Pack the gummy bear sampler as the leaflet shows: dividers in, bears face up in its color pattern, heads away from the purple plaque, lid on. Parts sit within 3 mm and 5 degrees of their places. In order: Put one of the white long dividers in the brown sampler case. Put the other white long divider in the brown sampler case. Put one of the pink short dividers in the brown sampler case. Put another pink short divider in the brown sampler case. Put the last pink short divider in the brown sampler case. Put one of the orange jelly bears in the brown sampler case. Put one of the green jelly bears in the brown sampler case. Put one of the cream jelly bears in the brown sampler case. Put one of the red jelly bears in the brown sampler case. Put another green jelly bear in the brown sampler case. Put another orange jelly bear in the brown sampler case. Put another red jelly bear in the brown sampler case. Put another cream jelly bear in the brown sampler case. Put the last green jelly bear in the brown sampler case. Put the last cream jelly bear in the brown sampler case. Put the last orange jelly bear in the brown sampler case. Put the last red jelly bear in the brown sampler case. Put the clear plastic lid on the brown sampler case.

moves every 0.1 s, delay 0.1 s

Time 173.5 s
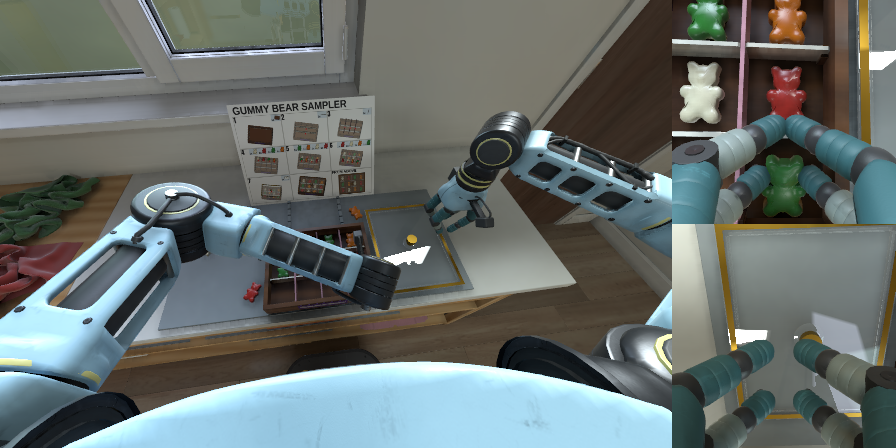C556 R565611328500600500401500489011t519487631i519514631m481514631r481486631e621560276 L516636307498590544599495514000t519507631i519494631m481483631r481517632e444569298

Li500487500
Lr500503500
Lr500501500
hold
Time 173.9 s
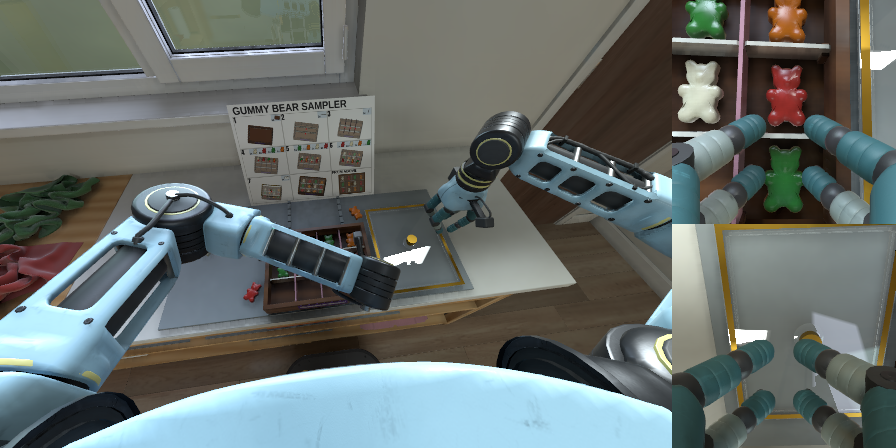C556 R565611328500600500401500489011t519487631i519514631m481514631r481486631e621560276 L516636307498590544599495514023t519520631i519481631m481480631r481520631e444570298

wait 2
L499489499
L497479499
L489466501500498500500
L476461505498495500500t500501500i500499500r500501500
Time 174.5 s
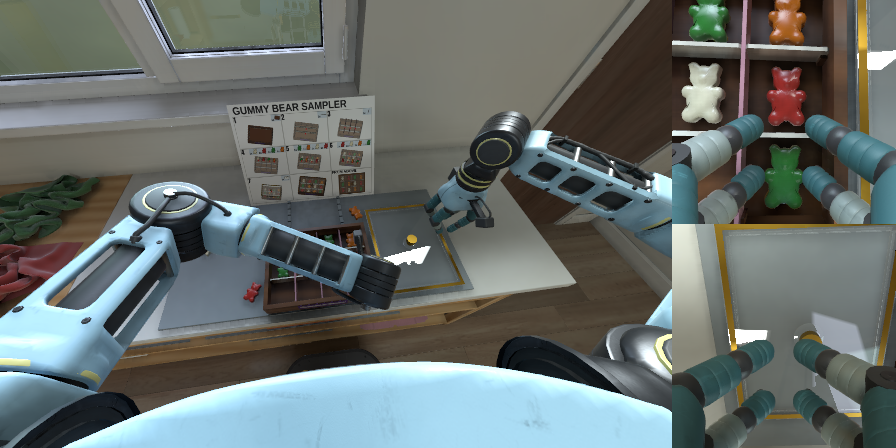C556 R565611328500600500401500489011t519487631i519514631m481514631r481486631e621560276 L516634307498590544599495514024t519520631i519480631m481480631r481520631e444569298

L455468510496491499500
L437480514494487499500m500499500
L424491517492485499500
L419496518491483499500
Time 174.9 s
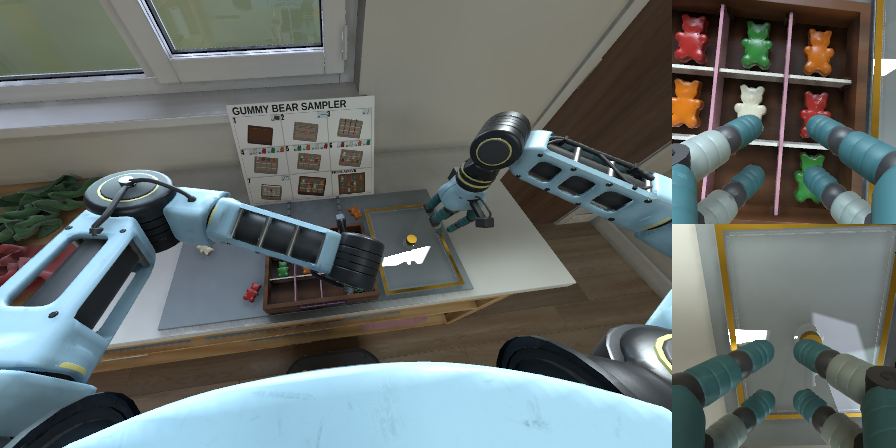C556 R565611328500600500401500489011t519487631i519514631m481514631r481486631e621560276 L505624309496591541598494521026t519521631i519479631m481479631r481521631e432564298

L417498519491483499500
L416499518491483499500
L415500518492483498500
L415500518492483498500t500501500i500499500m500499500r500501500
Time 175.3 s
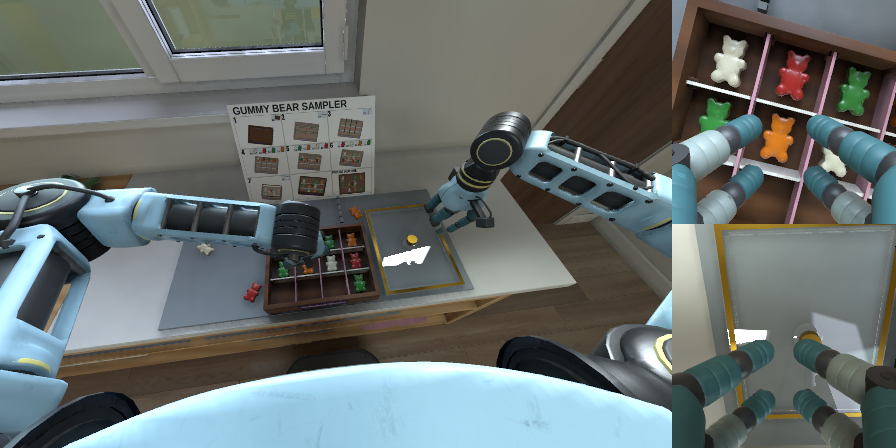C556 R565611328500600500401500489011t519487631i519514631m481514631r481486631e622560276 L480623315492595531592496539026t519521631i519479631m481479631r481521631e409562291

L415500518492483497500
L415499518492483497500
L416499519492483497500r500501500
L416499519493483497500i500499500
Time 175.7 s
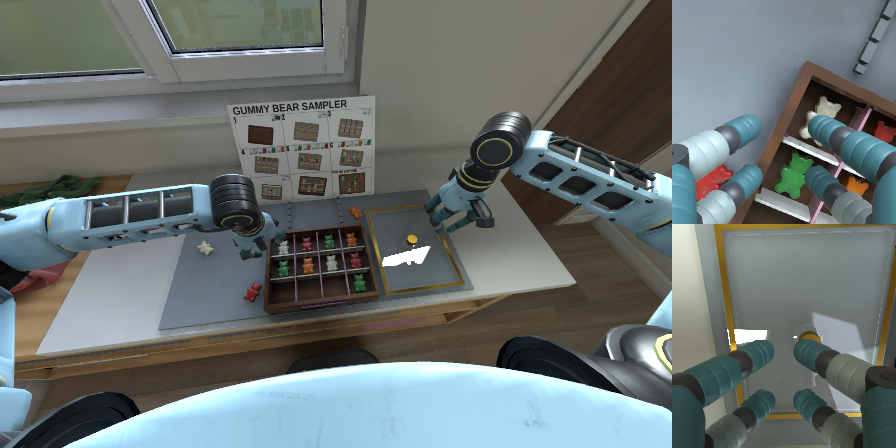C556 R565611328500600500401500489011t519487631i519514631m481514631r481486631e622560276 L457623320490597522585497553028t519522631i519478631m481478631r481522631e391559276

L416499518493484496500
L416500518493484496500t500501500m500499500r500501500
L417501517493484495500
L420505517494484495500
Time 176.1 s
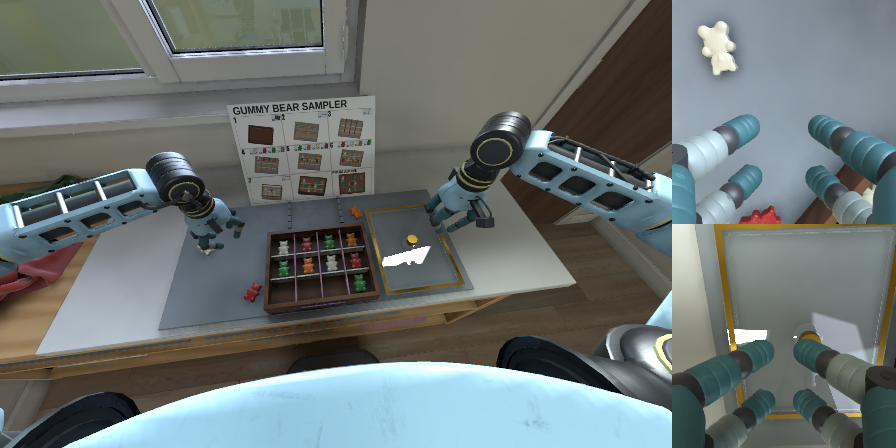C556 R565611328500600500401500489011t519487631i519514631m481514631r481486631e622560276 L431623326492599511574498567029t519522631i519477631m481478631r481522631e383558264

L432517514495486496500
L447530511497489497500e500504499
L466535507
L482533503
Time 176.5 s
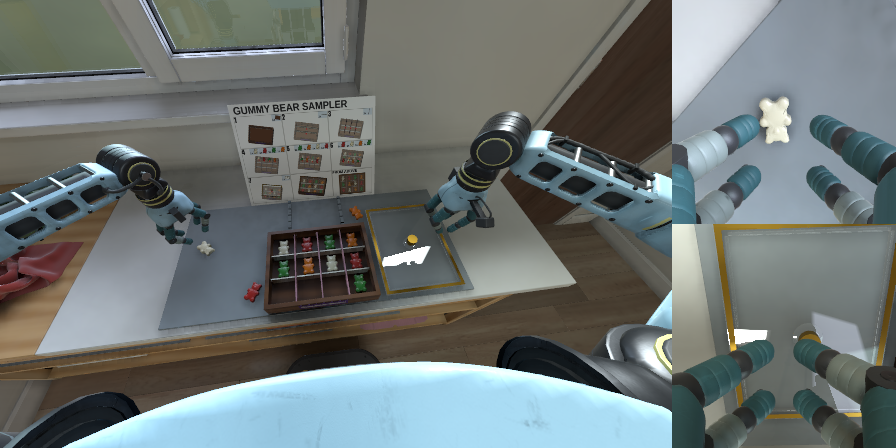C556 R565610328500600500401500489011t519487631i519514631m481514631r481486631e622560276 L406628332497600503561500579030t519523631i519477631m481477631r481523631e381558260

L492522501500499501500
L498512499
hold
hold
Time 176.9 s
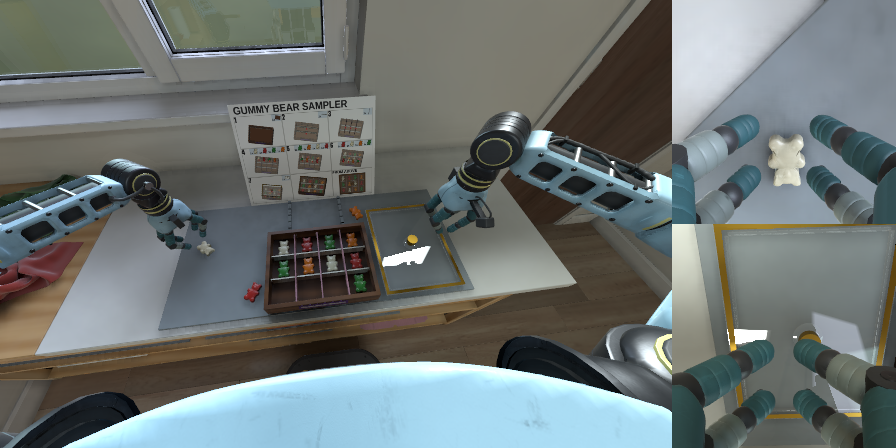C556 R565610328500600500401500489011t519487631i519514631m481514631r481486631e622560276 L401636333497600502558500581030t519523631i519477631m481477631r481523631e382560261

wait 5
L501499499
hold
hold
L502507499500498500500
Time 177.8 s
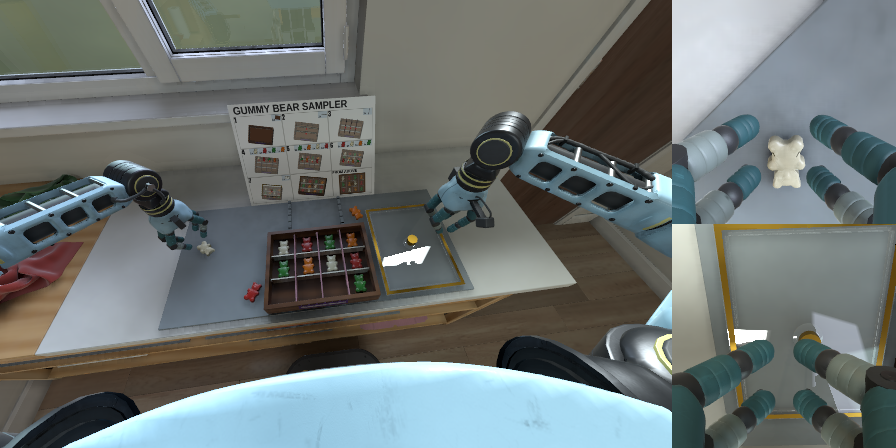C556 R565610328500600500401500489011t519487631i519514631m481514631r481486631e622560276 L401636333497600502558500581030t519523631i519477631m481477631r481523631e382560261

L502515499500497500500
L502520499500497500500
L502521499
L501517499
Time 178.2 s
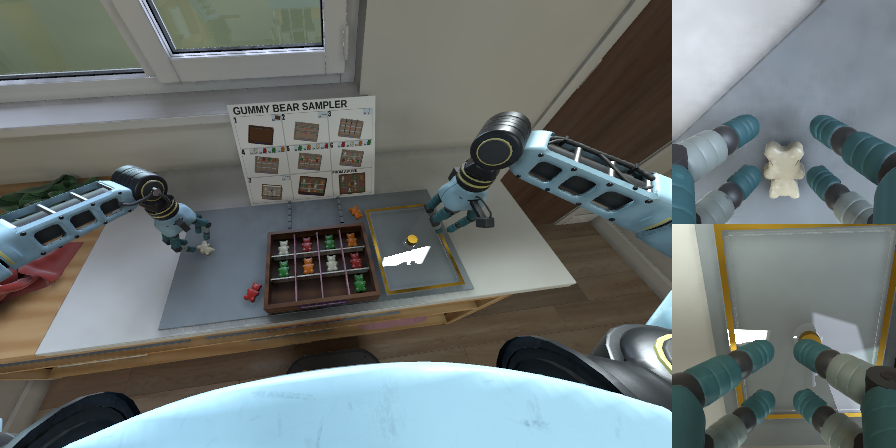C556 R565610328500600500401500489011t519487631i519514631m481514631r481486631e622560276 L402641333497600502556500583030t519523631i519477631m481477631r481523631e382561262

L500512498t500495500i500505500m500506500r500495500
L500507499
L500504499t500495500i500505500m500506500r500495500
Lt500495500i500505500m500506500r500495500
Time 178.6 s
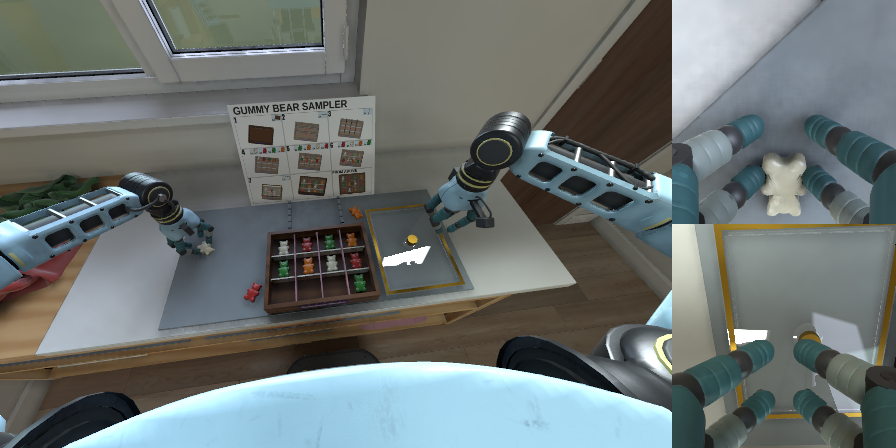C556 R565610328500600500401500489011t519487631i519514631m481514631r481486631e622560276 L402644333497600502556500583022t519519631i519481631m481480632r481520631e383563263

Lt500495500i500505500m500506500r500495500
Lt500495500i500505500m500502500r500499500
Lt500495500i500505500m500502499r500500499
L501503499501499500500t500495500i500505500
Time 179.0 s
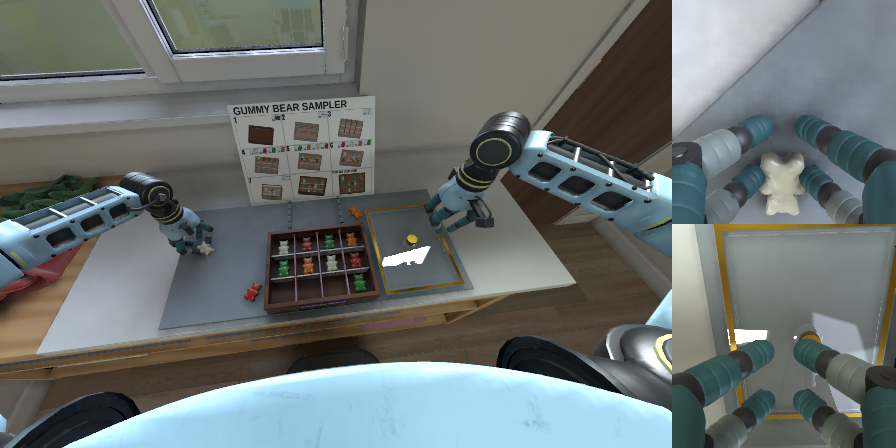C556 R565611328500600500401500489011t519487631i519514631m481514631r481486631e622560276 L402644333497600501556501583011t519513631i519486631m481480632r481518632e383563263

Lt500495500i500505500
Lt500495500i500505500m500501500
Lt500495500i500505500r500501500
Lt500499500i500501500m500501500r500500501
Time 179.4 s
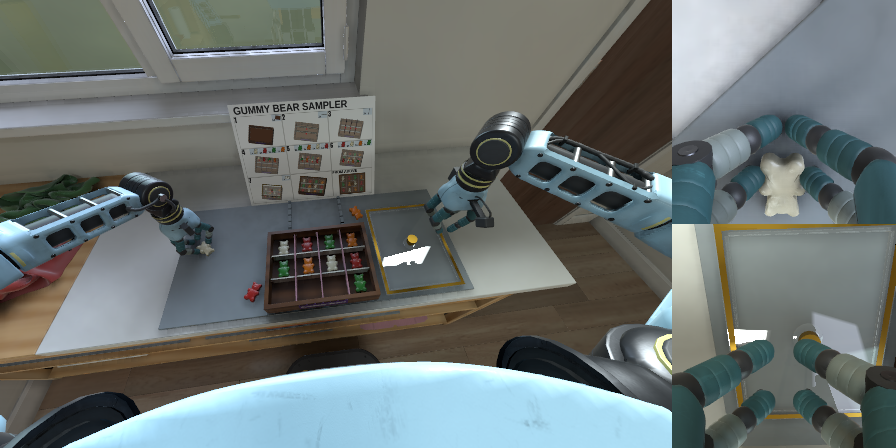C556 R565611328500600500401500489011t519487631i519514631m481514631r481486631e622560276 L402644333497600502556500583001t519508631i519491631m481480631r481518631e383563263

Lt500498499i500503498m500505499r500497499
hold
Lt500497499i500505498m500506499r500495499
Li500504499m500506499
L501500499
L501492499
L502480499500498500500t500498499
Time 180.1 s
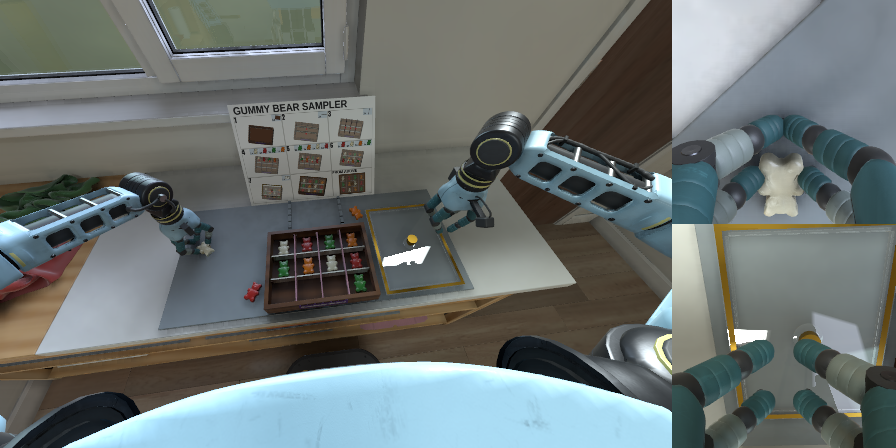C556 R565611328500600500401500489011t519487631i519514631m481514631r481486631e622560276 L402644333497600502556500583000t519506631i519493631m481480631r481517631e383563263

L506464497500494500500
L513455493500487500500
L527458486500474500500
L540467481500461500500
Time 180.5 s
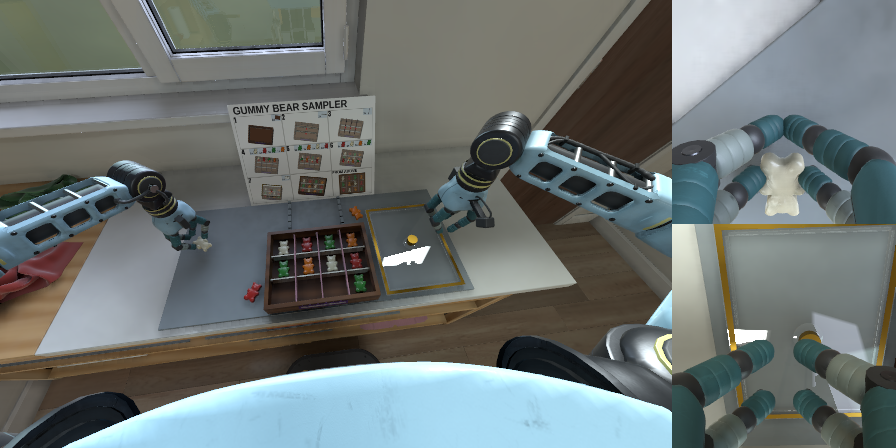C556 R565610328500600500401500489011t519487631i519514631m481514631r481486631e622560276 L404634332497600502549500587000t519506631i519493631m481481631r481517631e382560261

L550480476500451500500
L555489474500445499500
L558496472500442499500e505502510
L559498471499440499500e507502514
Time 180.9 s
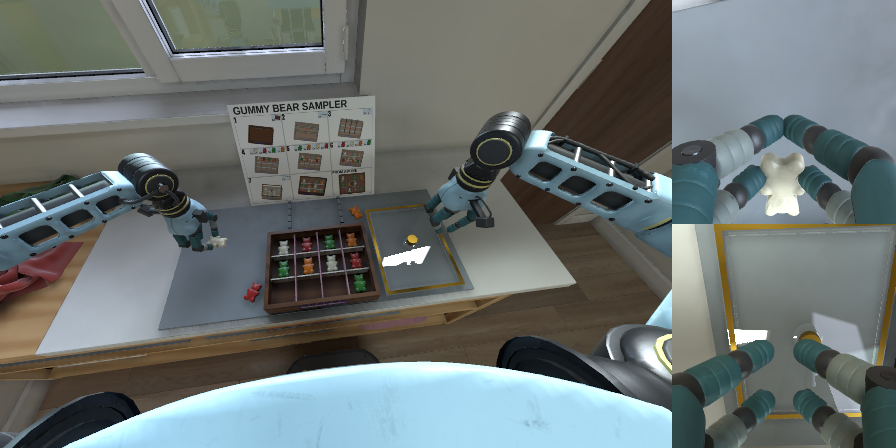C556 R565610328500600500401500489011t519487631i519514631m481514631r481486631e622560276 L419628325496600501500499600000t519506631i519493631m481481631r481517631e381559260

L560499470499440499500
L560500470499440499500
L560500470499440499500
L559500471500440499500
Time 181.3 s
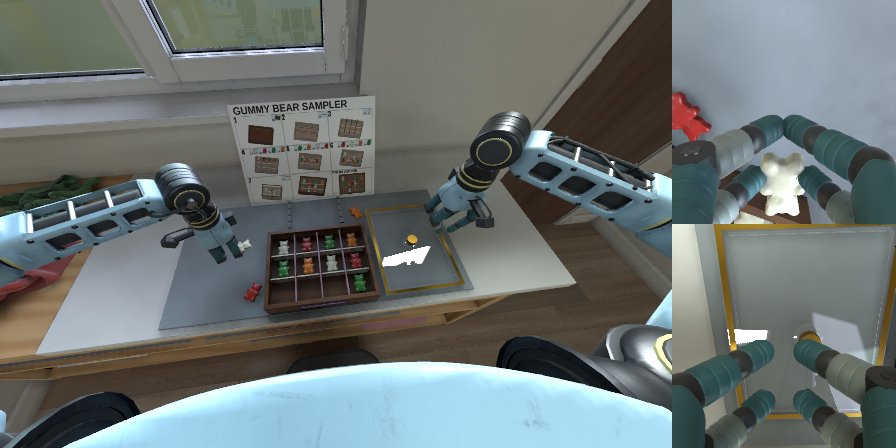C556 R565611328500600500401500489011t519487631i519514631m481514631r481486631e622560276 L438628316497600499440499580000t519506631i519493631m481481631r481517631e384560264

L559500471500440499500
L559500471499441499500e522512527
L563500470495444500500e530513533
L566500468489449500500
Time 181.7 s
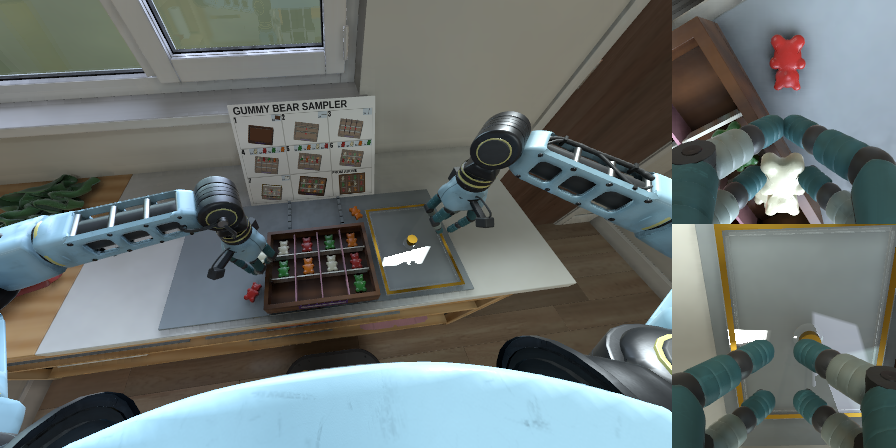C556 R565611328500600500401500489011t519487631i519514631m481514631r481486631e622560276 L456628308499600497404499527000t519506631i519493631m481481631r481517631e389564272

L568500468478463500500
L567500470468478499500
L557500474467490497500
L544499480472496497500
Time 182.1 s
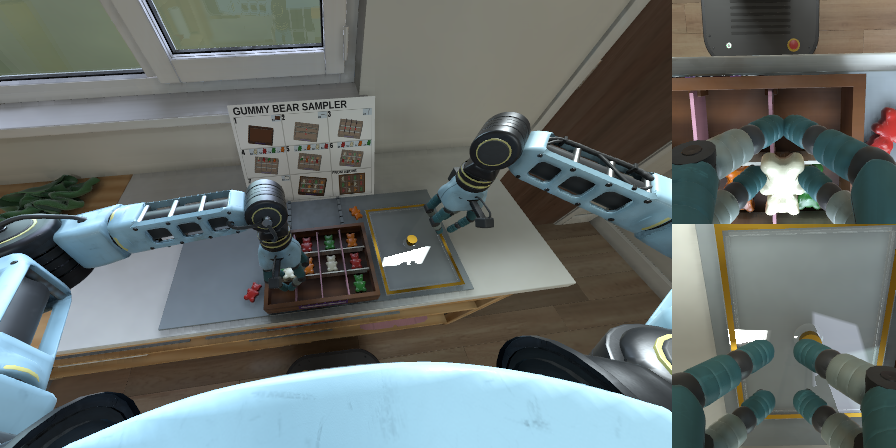C556 R565611328500600500401500489011t519487631i519514631m481514631r481486631e622560276 L477628298502597474401499489000t519506631i519493631m481481631r481517631e402569284

L527499487482499497500
L514499492490500498500
hold
hold
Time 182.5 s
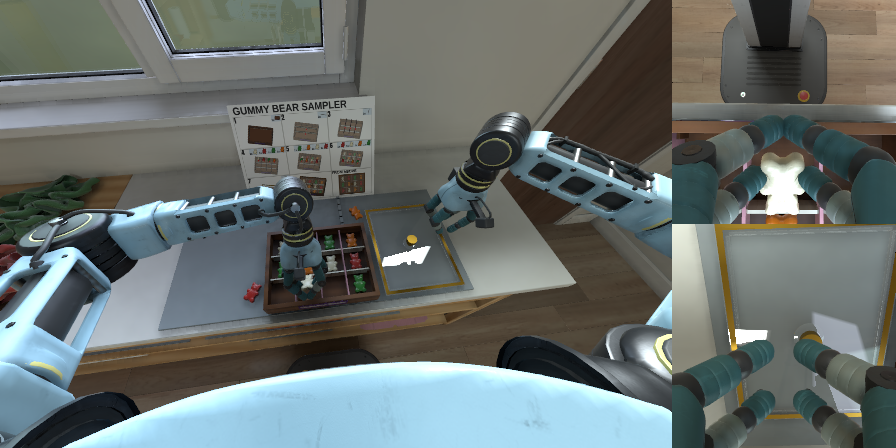C556 R565611328500600500401500489011t519487631i519514631m481514631r481486631e621560276 L486628294505590456401499487000t519506631i519493631m481481631r481517631e412574289

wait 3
L499500499
L498500499
L497501499
hold
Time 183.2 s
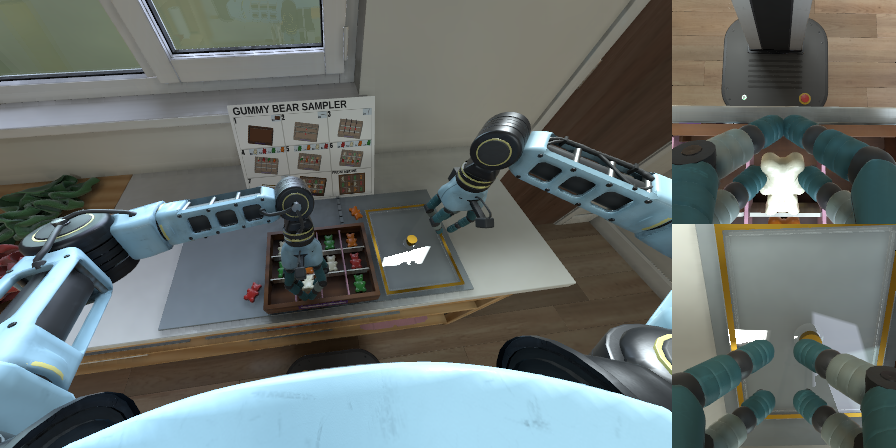C556 R565611328500600500401500489011t519487631i519514631m481514631r481486631e622560276 L486628293506589455401500487000t519506631i519493631m481481631r481517631e412574289

hold
hold
hold
L499505500499500501500
L499511501499501501500
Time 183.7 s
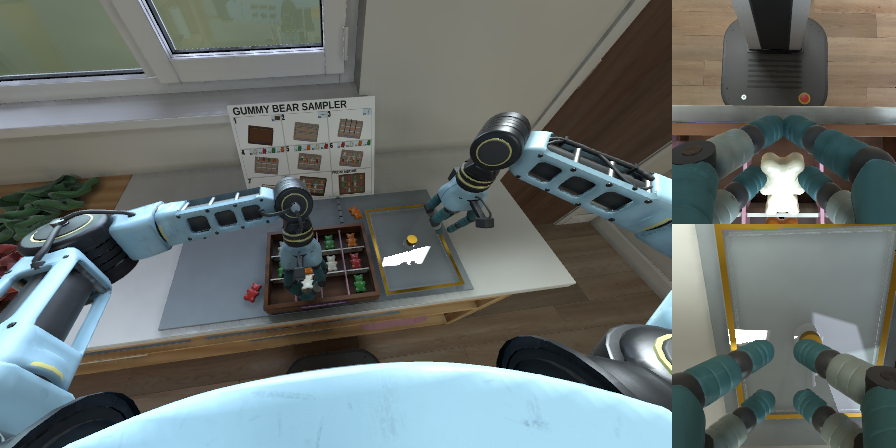C556 R565611328500600500401500489011t519487631i519514631m481514631r481486631e622560276 L486628293506589455401500487000t519506631i519493631m481481631r481517631e412574289

L499516501499501502500
L499518500
L499518500
L499516499
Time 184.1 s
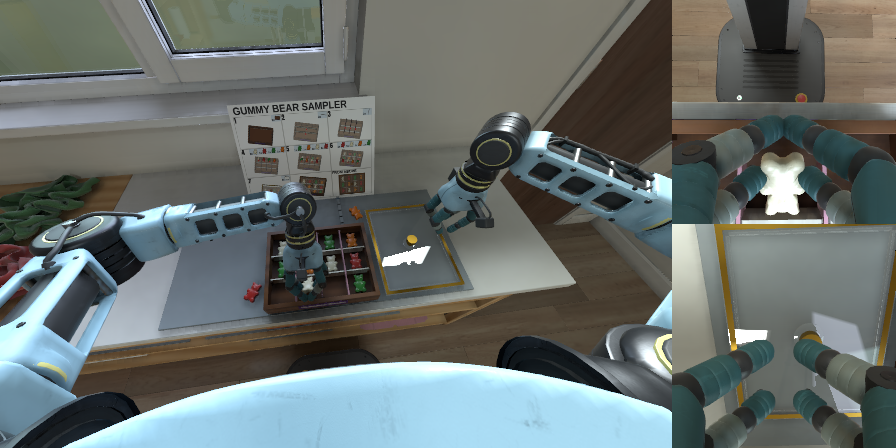C556 R565611328500600500401500489011t519487631i519514631m481514631r481486631e622560276 L486632294504588453401498488000t519506631i519493631m481481631r481517631e414576289

L499511499t500502499i500499499m500503499r500498499
Lt500510500i500492500m500500499r500501500
Lt500514500i500486500m500498500r500504500
Lt500513501i500486501m500497500
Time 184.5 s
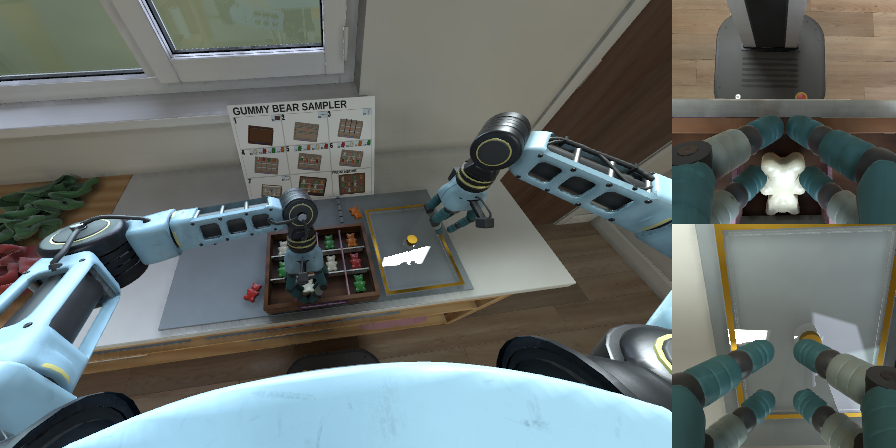C556 R565611328500600500401500489011t519487631i519514631m481514631r481486631e622560276 L486636294503588453401498488001t519509631i519492630m481481631r481518631e414577289

Lt500507500i500486501r500503500
Li500488501
Li500490501
Li500492501
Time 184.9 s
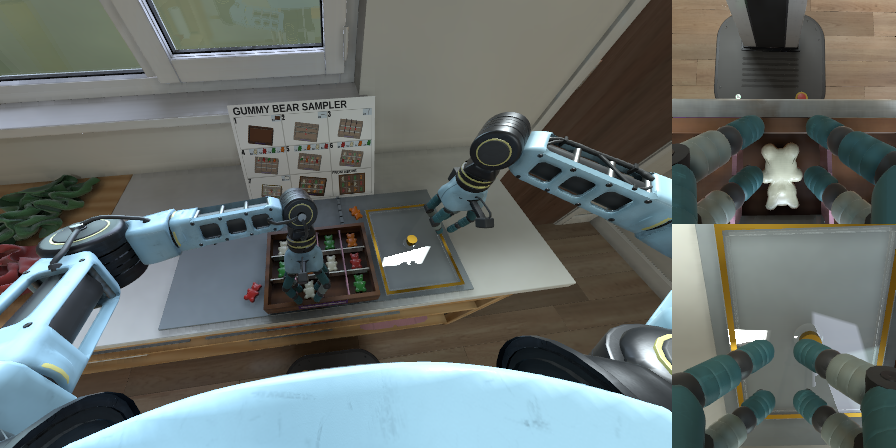C556 R565611328500600500401500489011t519487631i519514631m481514631r481486631e622560276 L486636294504588453401498488026t519521631i519479630m481478631r481521631e414577289

L500501499500500500500i500493501
hold
Li500495501
Li500496501
Li500497502
hold
R499500500500501500500 L499499499i500497502
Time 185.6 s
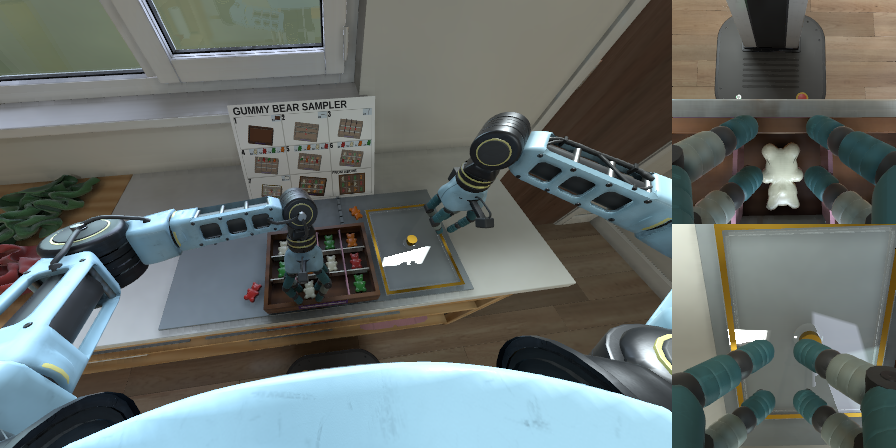C556 R565611328500600500401500489011t519487631i519514631m481514631r481486631e622560276 L486636294504588453401498488028t519521631i519477630m481478631r481522631e414577289

R495502503500507500500 L499492499i500497502
R490504506500515500500t500499500i500501500m500501500r500499500 L499481498
R483507512499526500500 L497466499i500501500
R478510516499535500500t500498500i500502500m500502500r500498500 L494454500501501500500i500504499
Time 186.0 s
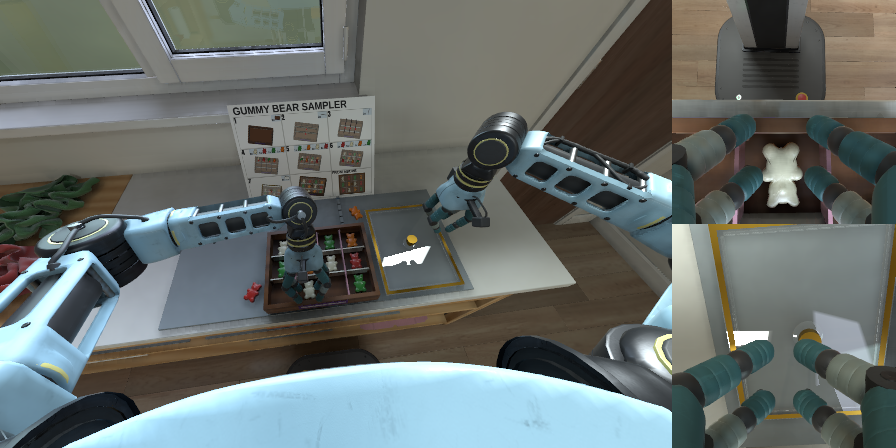C556 R564611329500600500400500495011t519486631i519514631m481514631r481486631e621561277 L486634294504588453401498488030t519521631i519474632m481478631r481522631e414577289

R472513521500544500500m500501500 L484448502503502500500
R469515523500550500500t500498500i500502500m500502500 L473448504505503500500e477468497
R466516525500553500500m500501500 L457455507508504501500
R465516526500555500500m500502500r500499500 L443466509511505501500
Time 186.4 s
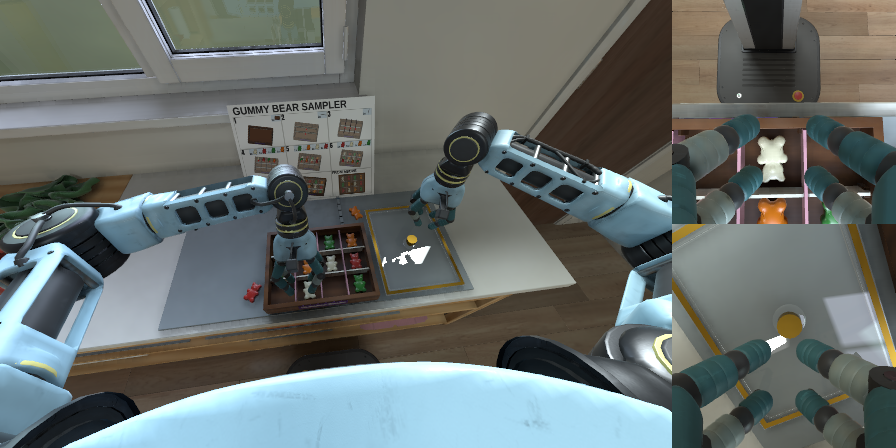C556 R558615334500600499405500530015t519485631i519515631m481515631r481485631e614566285 L483622294503589455401498489027t519521631i519477632m481478631r481522631e409570289

R465516526501555501500i500501500m500501500 L432478512513506501500
R465516526501556500500t500499500i500501500m500502500r500498500 L425489513514507501500
R465517526501556501500i500501500m500501500 L421495513515507501500
R466517526501556501500t500498500i500502500m500502500r500498500 L420497514516508500500
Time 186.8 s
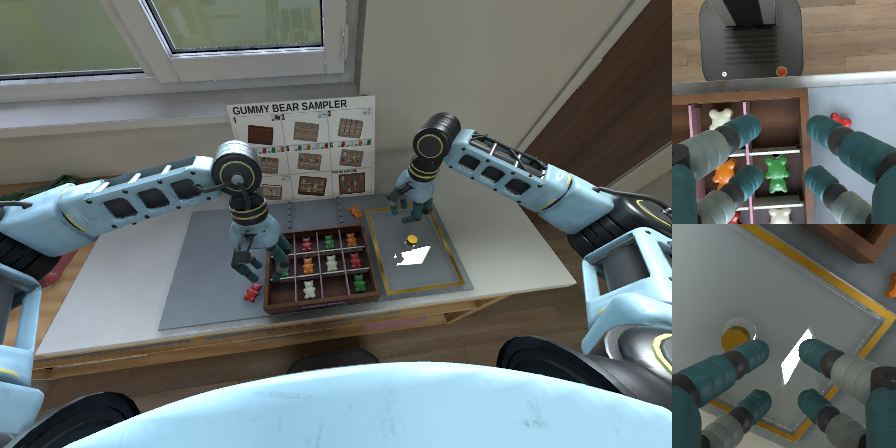C556 R548620342499600498437501578017t519484631i519517631m481517631r481484631e605571294 L466611298501594466400499494027t519521631i519478631m481478631r481522631e395561280

R466517527501556501500m500501500 L419498514516508500500
R466517527501556501500t500498500i500502500m500501500r500498500 L420499514516508500500
R466517527501556501500m500501500r500499500 L424499512515507500500
R466517526501556501500m500502500r500498500 L431500511514506500500
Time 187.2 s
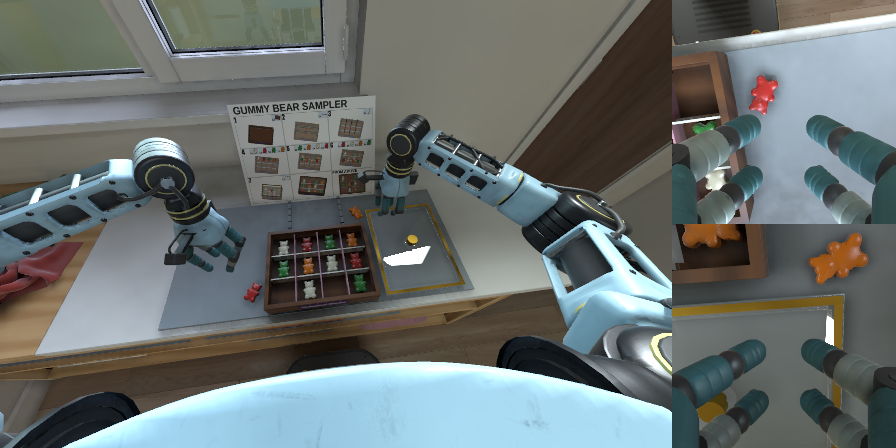C556 R537625351498600499493501600021t519482631i519518631m481518631r481482631e593576301 L442611303500598483400501502027t519521631i519478631m481478631r481522631e382558261

R466517526502555500500t500499500i500501500m500501500r500499500 L444499509511505501500
R467516526502555500500i500501500m500501500r500499500e456505513 L458499507509504501500
R469515525502551500500t500499500i500501500m500501500r500499500 L474499504
R473514523502547501500i500501500
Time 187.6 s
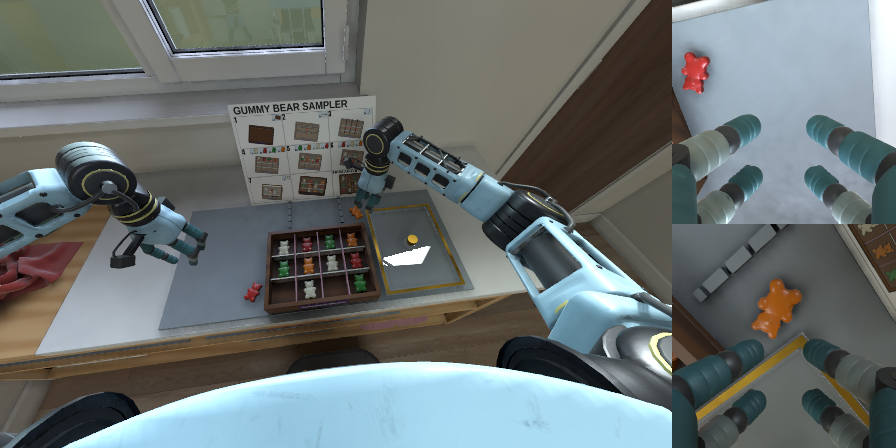C556 R525631360498600500557501582023t519480631i519520631m481520631r481480631e580580305 L420611308501600498400501509027t519521631i519478631m481478631r481522631e377555246

R478512518502538500500
R483509513502530500500
R489505508502519500500
hold
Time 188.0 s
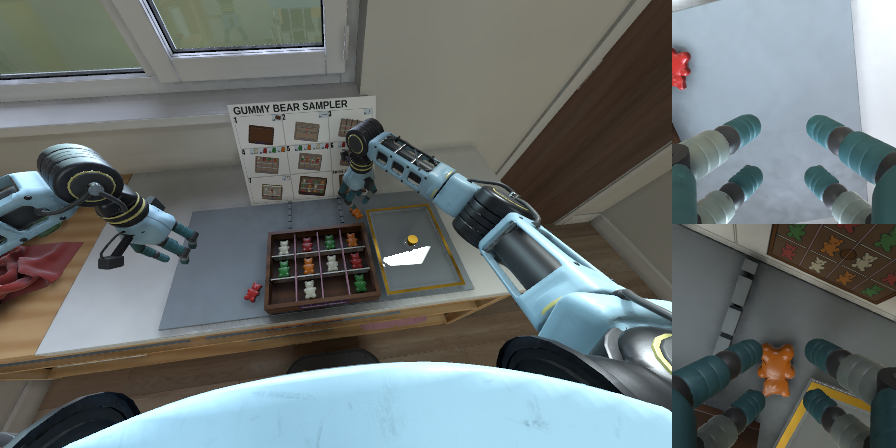C556 R517636367499600502587500549025t519480631i519520631m481521631r481479631e568580307 L416611308500600500400500510027t519521631i519478631m481478631r481522631e376555243

hold
hold
hold
hold
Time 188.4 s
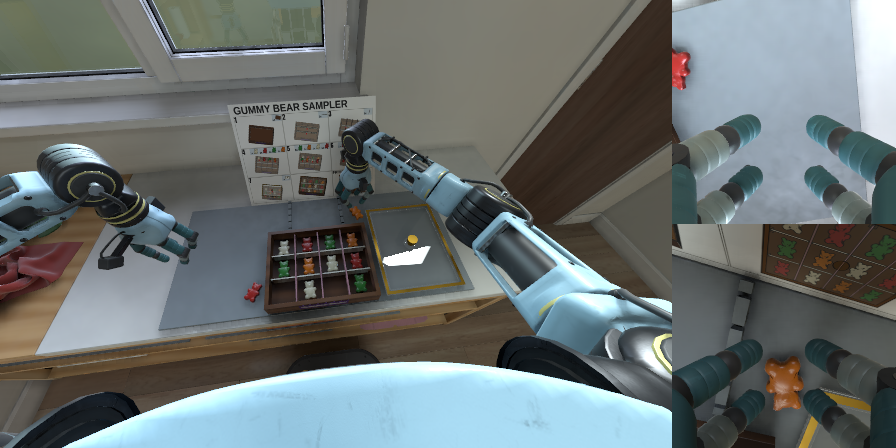C556 R516636368499600503591500541025t519480631i519521631m481521631r481479631e566580308 L416611308500600500400500510027t519521631i519478631m481478631r481522631e376555243

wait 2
R502499500 L503499499
hold
L503499499
R501499499
hold
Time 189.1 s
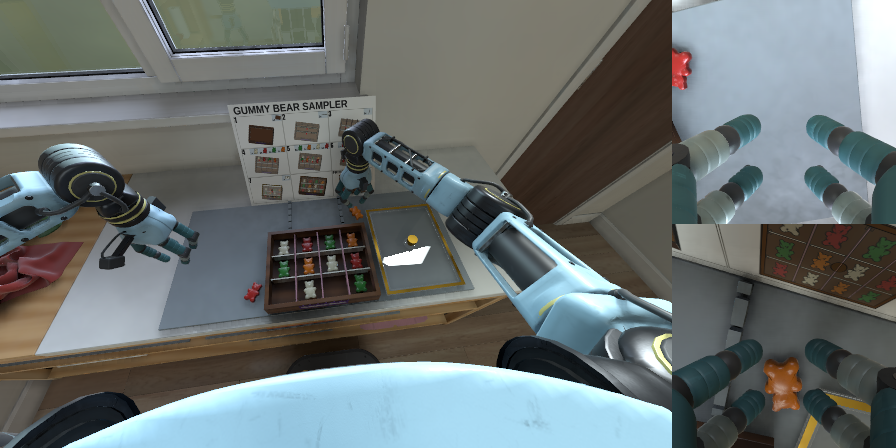C556 R516636368499600503591500541025t519480631i519521631m481521631r481479631e566580308 L417611308500600500400500510027t519521631i519478631m481478631r481522631e376555243

hold
R501507498500501500500
R501514498500502501500
R501520498
R501521498500502501500
